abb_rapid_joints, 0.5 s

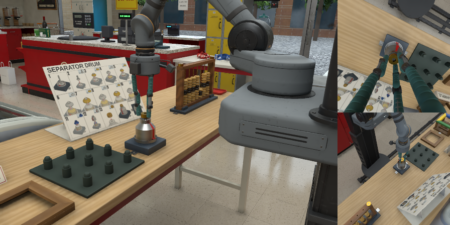R joints 46 -46 36 114 -9 36 -70, 511 -113 936, 0 0 -100, -87 50 1, 32. Torso joints 824. Base. Camera -34 749 1263, 44 -84 -31, -88 -47 2
MoveAbsJ [46.4,-46.3,35.7,113.7,-8.7,35.8,-69.9], vmax, fine, tool0;
g_MoveTo 32.0;
Set_torso [823.5];
Set_base [0.0,0.0,0.0];

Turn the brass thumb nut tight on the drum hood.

MoveAbsJ [40.8,-38.7,34.5,116.6,-8.3,33.7,-6.6], vmax, fine, tool0;
g_MoveTo 25.4;
Set_base [0.0,-0.2,0.0];
